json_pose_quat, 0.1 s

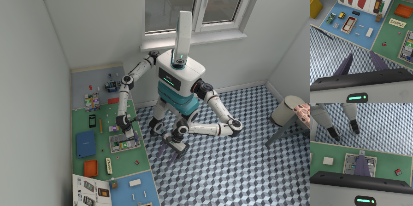R 497 47 856, -31 18 -93, 49 87 1, 0. L 527 336 983, 50 4 -87, 7 -100 0, 70. Base. Camera 950 604 2122, -47 -42 -77, -71 71 5
{"right": {"position": [0.497, 0.047, 0.856], "rotation": [0.175, -0.247, -0.952, -0.049], "gripper": 0.000}, "left": {"position": [0.527, 0.336, 0.983], "rotation": [0.009, -0.966, -0.033, -0.258], "gripper": 0.070}, "base": [0.000, 0.000, 0.000]}

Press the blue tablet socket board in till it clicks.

{"right": {"position": [0.496, 0.047, 0.847], "rotation": [0.175, -0.248, -0.952, -0.049]}, "left": {"position": [0.527, 0.336, 0.982]}}
